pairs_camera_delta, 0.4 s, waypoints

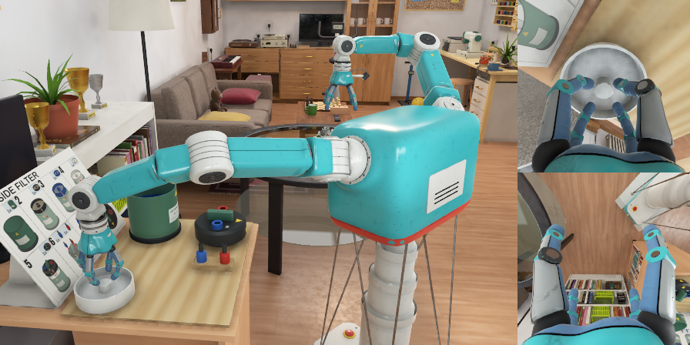R 305 -257 1602, 0 93 37, -77 24 -60, 126, tips 0 -73 123, 72 0 123, 0 72 123, -72 0 123. L -379 246 1031, 0 93 37, 17 -37 91, 41, tips 0 27 123, 27 0 123, 0 -28 123, -28 0 123. Base. Camera 685, 0 -93 -38

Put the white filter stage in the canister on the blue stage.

R: position x=+0 y=+0 z=+0 middle middle_x=+0 middle_y=+0 middle_z=+0 | L: position x=+1 y=+24 z=+8 rotation rx=+0.0 ry=+0.1 rz=+0.0 grip=+1 index index_x=+0 index_y=+0 index_z=+0 middle middle_x=+0 middle_y=+0 middle_z=+0 ring ring_x=+0 ring_y=+0 ring_z=+0 | base forward=+0 left=+0 turn_left=+0.0
